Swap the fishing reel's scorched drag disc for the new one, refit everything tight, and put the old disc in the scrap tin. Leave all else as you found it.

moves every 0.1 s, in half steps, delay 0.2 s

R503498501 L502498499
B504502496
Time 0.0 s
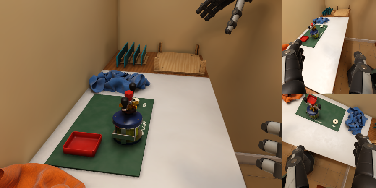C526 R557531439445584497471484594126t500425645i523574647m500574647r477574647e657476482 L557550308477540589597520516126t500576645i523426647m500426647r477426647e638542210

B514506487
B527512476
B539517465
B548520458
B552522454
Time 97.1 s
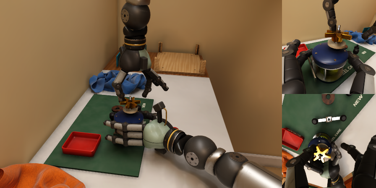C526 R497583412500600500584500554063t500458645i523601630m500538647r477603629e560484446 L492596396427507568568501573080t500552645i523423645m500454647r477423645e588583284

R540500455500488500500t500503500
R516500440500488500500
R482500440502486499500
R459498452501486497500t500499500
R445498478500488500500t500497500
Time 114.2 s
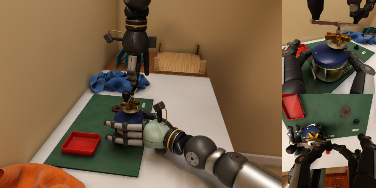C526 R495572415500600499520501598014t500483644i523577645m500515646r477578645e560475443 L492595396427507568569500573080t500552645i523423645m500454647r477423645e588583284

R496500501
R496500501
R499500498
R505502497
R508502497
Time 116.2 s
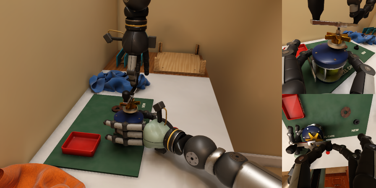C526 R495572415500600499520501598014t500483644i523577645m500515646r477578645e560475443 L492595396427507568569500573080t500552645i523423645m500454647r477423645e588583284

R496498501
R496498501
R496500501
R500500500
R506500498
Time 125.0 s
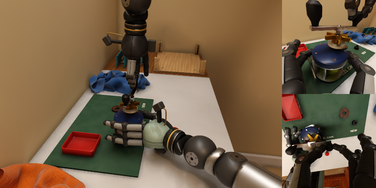C526 R495574414500600506520494598014t500484644i523577645m500516646r477578645e557475440 L492595396427507568568500573080t500552645i523423645m500454647r477423645e588583284

R501498497
R501500497
hold
R503502498e497496495
R502502496
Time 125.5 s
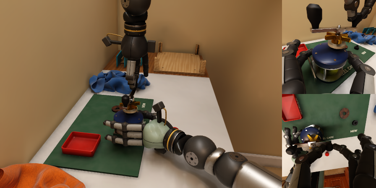C526 R495574413500600506520494598014t500484644i523577645m500516646r477578645e557476440 L492595396427507568568500573080t500552645i523423645m500454647r477423645e588583284

R502502496
hold
R503500498
hold
hold
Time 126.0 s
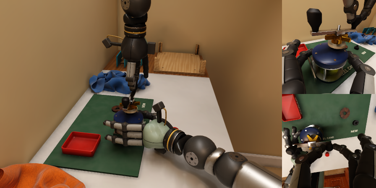C526 R495575413500600506520494598014t500484644i523577645m500516646r477578645e557475439 L492595396427507568568500573080t500552645i523423645m500454647r477423645e588583284

Rt500515494m500472486
R501498497t500512496m500479490
Rt500504499m500492498
Rt500500499m500501500
Rt500500499
Rt500499499m500500499
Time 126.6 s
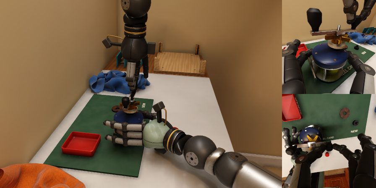C526 R495575413500600506520494598015t500483644i523577645m500516646r477578645e557475439 L492595396427507568568500573080t500552645i523423645m500454647r477423645e588583284

Rt500499500m500500499
Rt500497500i500502499m500502499r500502499
Rt500492501i500509496m500506500r500509495
Rt500492501i500513493m500507501r500514492
Ri500517490m500505501r500516490
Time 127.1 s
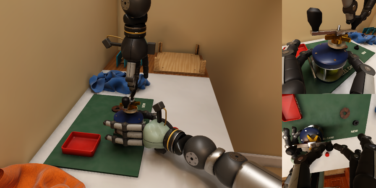C526 R495575413500600506520494598020t500481644i523578644m500519646r477578645e557475439 L492595396427507568568500573080t500552645i523423645m500454647r477423645e588583284

Ri500516489r500516490
Ri500512491r500512491
Ri500507494r500508494
Ri500504497
Rr500502498
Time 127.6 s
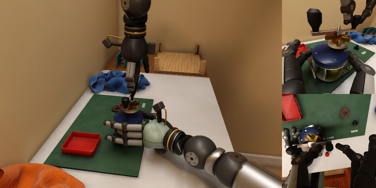C526 R495575413500600506520494598033t500474645i523599632m500525647r477599632e557475439 L492595396427507568568500573080t500552645i523423645m500454647r477423645e588583284

Ri500501499
R503496498
R503482498
R503468498t500499500m500501500
R508462495
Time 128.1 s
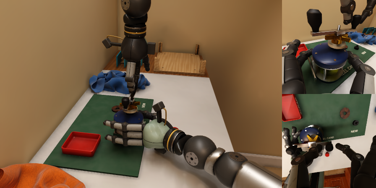C526 R495575413500600506520494598033t500474645i523602629m500525647r477602629e557474440 L492595396427507568568500573080t500552645i523423645m500454647r477423645e588583284

R519466492500498500500
R547482484497490499500t500499500
R577500476496482498500
R596518471496478498500
R602534467494478499500
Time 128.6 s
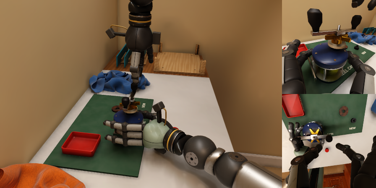C526 R502568411499600504515496599034t500473645i523602629m500525647r477602629e563472445 L492595396427507568568500573080t500552645i523423645m500454647r477423645e588583284

R593558470494480499500
R573580476497484499500e511534521
R548596483497488499500
R527598487e487558506
R514578493500498500500e485562503
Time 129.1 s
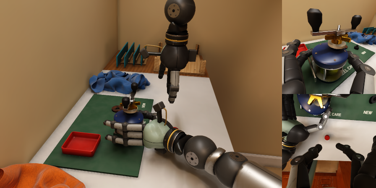C526 R525584404499600501497499600035t500473645i523602629m500525647r477602629e569480452 L492595396427507568568500573080t500552645i523423645m500454647r477423645e588583284

R507550496500498500500e493544504
R503522498
hold
hold
hold
